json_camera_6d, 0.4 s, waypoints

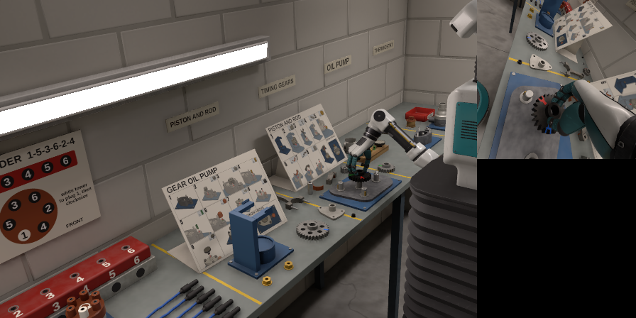R 494 48 1823, 9 92 38, -94 21 -28, 28, tips 15 25 124, 24 69 125, 6 68 125, -10 43 56, -22 42 51. Base. Camera 1695, -9 -92 -38
{"arm": {"position": [0.494, 0.048, 1.823], "rotation": [0.334, 0.328, -0.884, -0.938, 0.205, -0.278], "gripper": 0.028, "thumb": [0.015, 0.025, 0.124], "index": [0.024, 0.069, 0.125], "middle": [0.006, 0.068, 0.125], "ring": [-0.010, 0.043, 0.056], "little": [-0.022, 0.042, 0.051]}, "base": [0.000, 0.000, 0.000]}

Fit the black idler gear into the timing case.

{"arm": {"position": [0.497, 0.070, 1.832], "rotation": [0.335, 0.326, -0.884, -0.938, 0.206, -0.279], "gripper": 0.013, "thumb": [0.019, 0.060, 0.110], "index": [0.021, 0.051, 0.120], "middle": [0.006, 0.050, 0.117], "ring": [-0.010, 0.043, 0.056], "little": [-0.021, 0.041, 0.052]}, "base": [0.000, 0.000, 0.000]}
